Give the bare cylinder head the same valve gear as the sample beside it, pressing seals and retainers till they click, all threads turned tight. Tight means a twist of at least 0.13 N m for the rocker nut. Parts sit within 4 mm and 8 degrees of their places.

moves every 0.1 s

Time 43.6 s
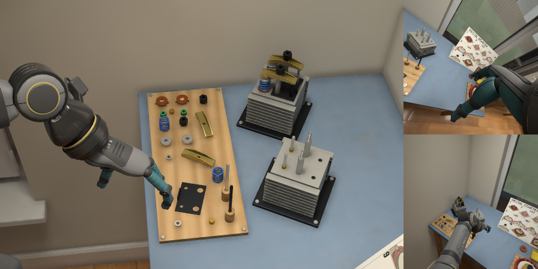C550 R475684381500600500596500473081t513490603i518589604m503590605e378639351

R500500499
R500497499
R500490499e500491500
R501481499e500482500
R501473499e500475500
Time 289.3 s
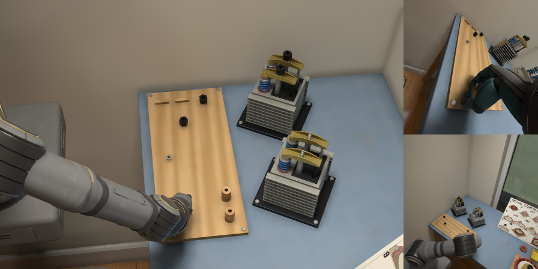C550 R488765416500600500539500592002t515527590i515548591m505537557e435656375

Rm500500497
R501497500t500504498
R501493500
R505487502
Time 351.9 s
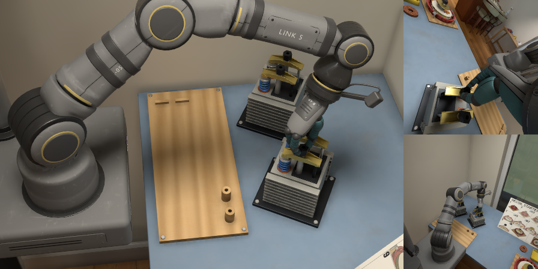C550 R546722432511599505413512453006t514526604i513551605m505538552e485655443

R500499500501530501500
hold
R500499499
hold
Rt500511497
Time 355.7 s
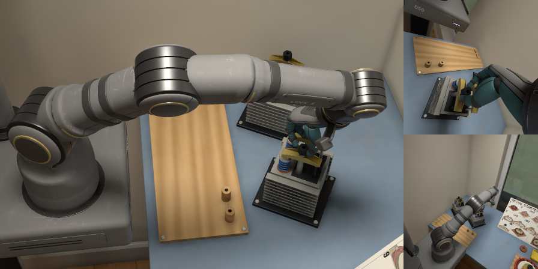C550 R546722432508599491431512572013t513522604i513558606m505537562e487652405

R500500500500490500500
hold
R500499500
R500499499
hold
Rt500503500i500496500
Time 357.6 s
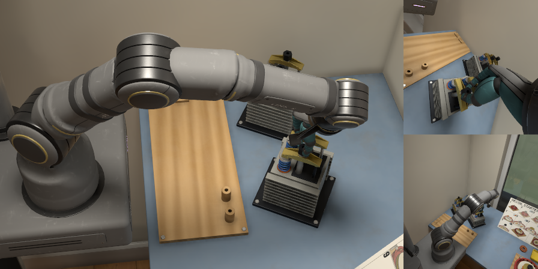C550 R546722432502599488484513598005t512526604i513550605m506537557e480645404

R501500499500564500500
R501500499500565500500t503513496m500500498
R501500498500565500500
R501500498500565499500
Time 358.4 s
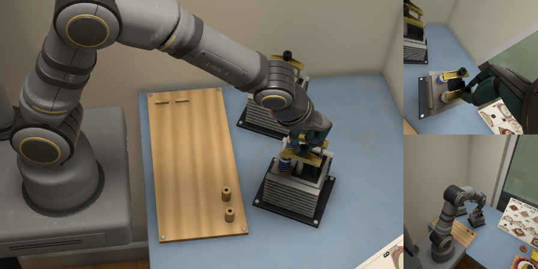C550 R546722432488599497596512527005t513527604i513552606m506538553e461631419

R499500498500551500500
R499500498499552500500
R499500498499556500500
R498500498498560501500
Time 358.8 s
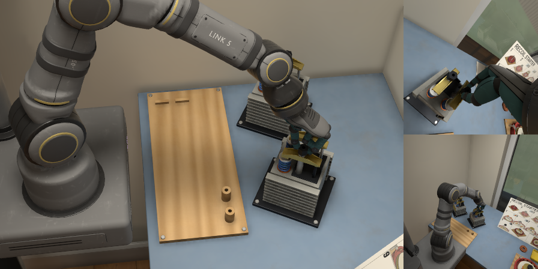C550 R546722432489599507589513457005t513527604i513552606m506538553e460632429

R498500498498564501500
R498500499498565501500
R498500499499565500500
R498500499499564500500
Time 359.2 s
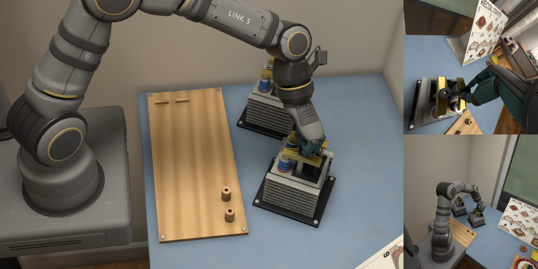C550 R546722431496599512532513406006t514527604i513551606m506538553e467638440

R498500500499564500500
R498500500500564501500
R498500500500564501500
R499500500500564501500
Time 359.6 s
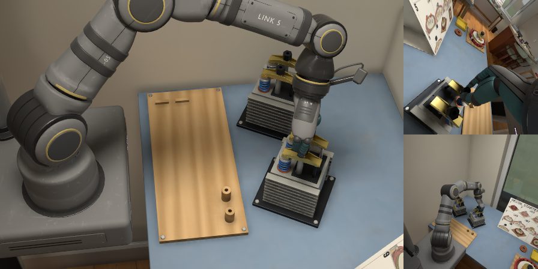C550 R546722431506599511454513412006t514526604i513551606m506538553e478649445

R499500501500564501500
R499500501500560500500
R499500500500541500500t499512496
R499500500500520500500
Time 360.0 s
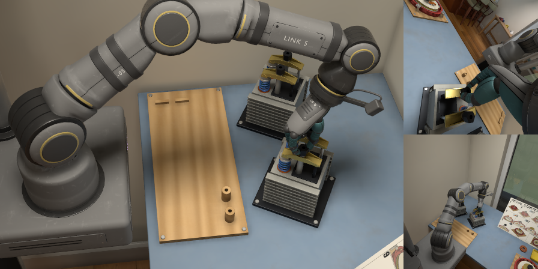C550 R546723431511599504408512464006t514526604i513551605m506538553e487658441

hold
hold
hold
R500499500501499500500t500507498i501493498
Rt500501500i500501500
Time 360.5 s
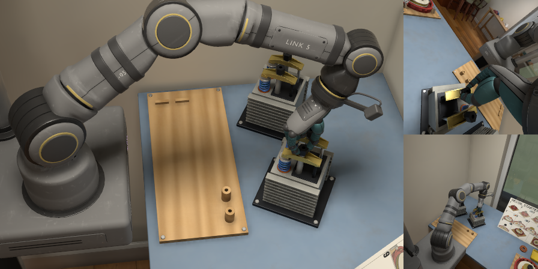C550 R546723431511599504406512468006t513526604i513551605m506538553e488658441

R500500500501498500500t500499500
R500500500500493500500t500498500i500501500
R500500499500477500500t500498500i500502500
R500499499500458499500t500497500i500503500
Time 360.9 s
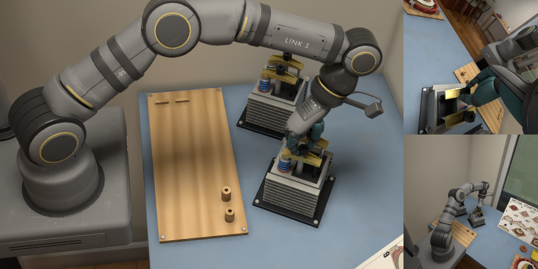C550 R546723432511599505409512459010t513523604i513553606m506538553e487657442

R501499499500444500500t500497500i500504500
R501499499500438500500t500499500m500500501
R501499498499436500500m500499504
R501499498500435499500m500500505
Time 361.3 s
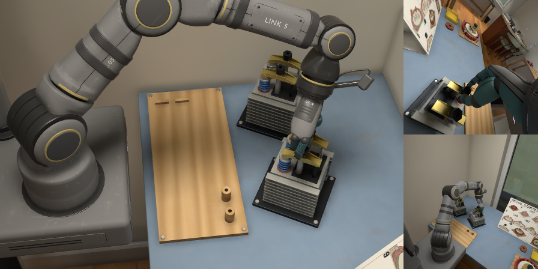C550 R546723432505599512459513410013t513522604i513557606m506538554e478649445

R501499499500435499500m500500505
R501500499500435499500m500500503
R501500500500436499500t500499500m500500503
R501500500500436500500
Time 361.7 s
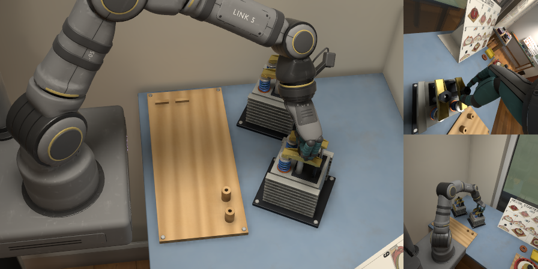C550 R546723431495599512537513408013t513522604i513557606m506537559e466638440

R501499500500436500500
R501499500500437500500m499500502
R501499501500440499500
R501499500501443499500
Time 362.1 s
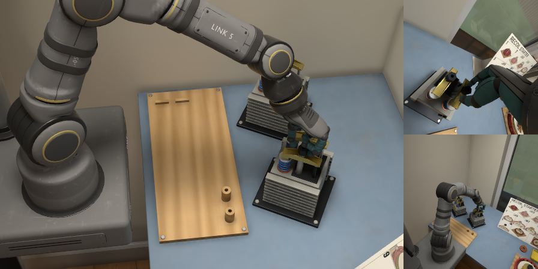C550 R546723432488599506587513452014t513521604i513557606m505537561e460632429

R500500500501446500500
R501499499501448500500m500499501
R501499499501448500500
R501499500501444500500
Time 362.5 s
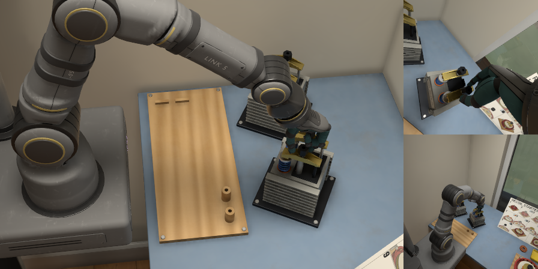C550 R546723432488599496596513525014t513521604i513557606m505537562e461631418

R501499501502440500500
R501499502502437500500
R500499501502436501500
R500499500502435501500
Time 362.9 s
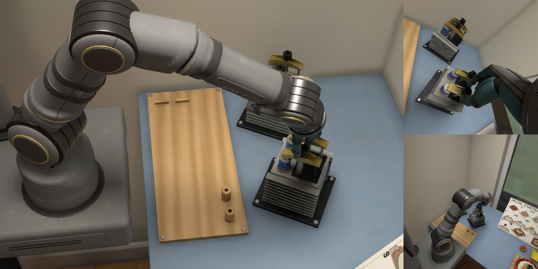C550 R546723432494599488553513584013t513521604i513557606m505536562e469636408

R500499499502435501500
R500499499501436501500
R499500499501436501500
R499500500500436500500
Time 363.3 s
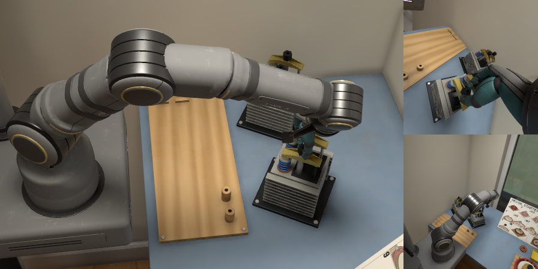C550 R546722432503599488476512596013t513521604i513557606m505536562e481646404

R499500499500441500500
R499500500500461500500
R499500500500482501500
hold
